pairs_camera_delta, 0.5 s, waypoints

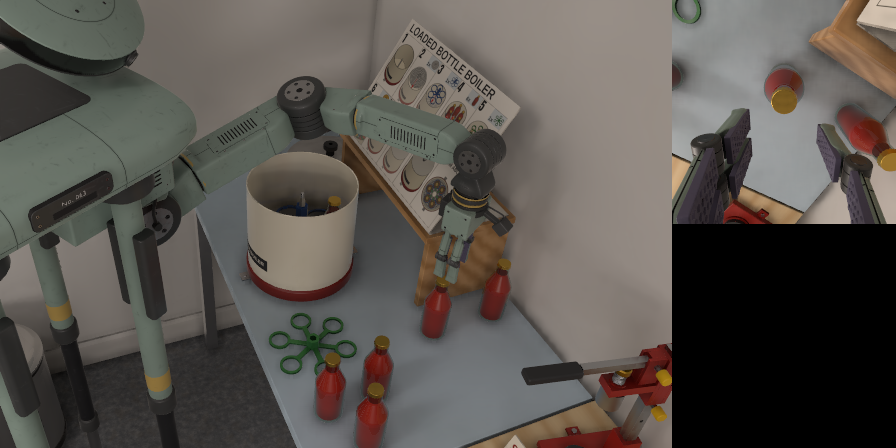R 226 73 1311, -6 78 63, 59 -48 65, 55. Base. Camera 1810, 6 -78 -63

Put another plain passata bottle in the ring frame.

position x=-16 y=+37 z=+42 rotation rx=+0.0 ry=+0.1 rz=+0.0 grip=-16 | base forward=+0 left=+0 turn_left=+0.0
